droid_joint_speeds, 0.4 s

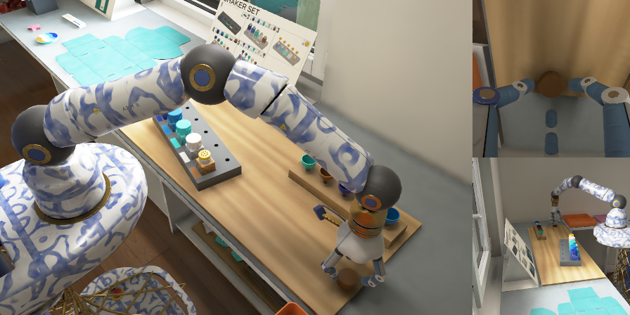R joints 39 63 -29 65 31 59 -47, 408 -485 63, 1 0 -100, 92 -40 1, 53, tips 0 -34 147, 30 18 146, -29 17 146. Torso joints 506. Base. Camera -40 -661 798, 47 55 -69, 75 -66 -2

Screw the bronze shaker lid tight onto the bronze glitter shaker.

[0.01, 0.08, 0.03, 0.00, 0.02, -0.08, -0.01, 0.63, 0.000, 0.000, 0.000, 0.000, 0.000, 0.000, 0.000, 0.000, 0.000, 0.000, 0.000, 0.000, 0.000]
